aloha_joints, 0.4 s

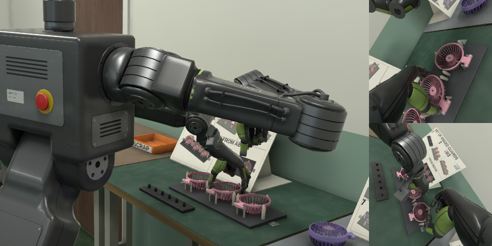R joints 55 71 -59 128 58 -65 37, 430 -244 181, 0 -1 -100, 94 34 -1, 11, tips 18 29 106, 18 66 108, 6 43 74, -10 40 66, -21 39 60. L joints 70 -4 -94 65 50 -52 30, 517 -151 46, 4 13 -99, -67 74 7, 81, tips 13 2 125, 22 -94 126, 6 -95 126, -10 -43 56, -22 -42 51. Torso joints 461. Base. Camera -740 -800 555, 82 52 -22, 54 -84 3
[1.217, -0.069, -1.640, 1.129, 0.869, -0.913, 0.532, 0.85, 0.013, 0.002, 0.125, 0.022, -0.094, 0.126, 0.006, -0.095, 0.126, -0.010, -0.043, 0.056, -0.022, -0.042, 0.051, 0.961, 1.234, -1.032, 2.228, 1.011, -1.129, 0.650, 0.11, 0.018, 0.029, 0.106, 0.018, 0.066, 0.108, 0.006, 0.043, 0.074, -0.010, 0.040, 0.066, -0.021, 0.039, 0.060, 0.461, 0.000, 0.000, 0.000]

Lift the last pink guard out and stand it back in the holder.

[1.215, -0.067, -1.638, 1.128, 0.874, -0.902, 0.522, 0.86, 0.013, 0.004, 0.125, 0.022, -0.096, 0.126, 0.006, -0.097, 0.126, -0.011, -0.044, 0.055, -0.021, -0.041, 0.052, 0.960, 1.234, -1.032, 2.228, 1.011, -1.128, 0.650, 0.11, 0.018, 0.029, 0.107, 0.018, 0.065, 0.108, 0.006, 0.043, 0.074, -0.010, 0.040, 0.066, -0.022, 0.040, 0.059, 0.461, 0.000, 0.000, 0.000]
